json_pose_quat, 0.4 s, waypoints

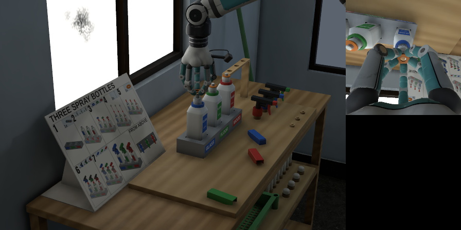R 677 104 236, 0 0 -100, 71 71 0, 22, tips 0 -19 145, 18 -6 145, 11 15 146, -11 16 146, -18 -6 146. Base. Camera -51 1645 882, 43 -81 -40, -88 -47 1
{"arm": {"position": [0.677, 0.104, 0.236], "rotation": [0.001, -0.382, -0.924, 0.001], "gripper": 0.022, "thumb": [0.000, -0.019, 0.145], "index": [0.018, -0.006, 0.145], "middle": [0.011, 0.015, 0.146], "ring": [-0.011, 0.016, 0.146], "little": [-0.018, -0.006, 0.146]}, "base": [0.000, 0.000, 0.000]}

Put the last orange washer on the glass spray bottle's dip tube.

{"arm": {"position": [0.676, 0.103, 0.228], "gripper": 0.007, "thumb": [0.000, -0.016, 0.144], "index": [0.012, -0.004, 0.142], "middle": [0.009, 0.011, 0.144], "ring": [-0.007, 0.010, 0.142], "little": [-0.013, -0.005, 0.143]}}
